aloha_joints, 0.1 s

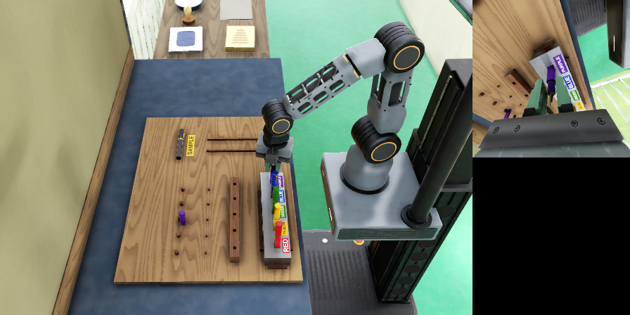R joints -12 -4 129 0 54 118, 363 67 124, 0 0 -100, -96 27 0, 19. Torso joints 500. Base. Camera 466 934 1088, 0 -68 -73, -100 0 -1
[-0.216, -0.067, 2.259, 0.002, 0.947, 2.064, 0.20, 0.500, 0.000, 0.000, 0.000]

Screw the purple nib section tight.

[-0.216, -0.066, 2.259, 0.003, 0.948, 1.548, 0.20, 0.500, 0.000, 0.000, 0.000]
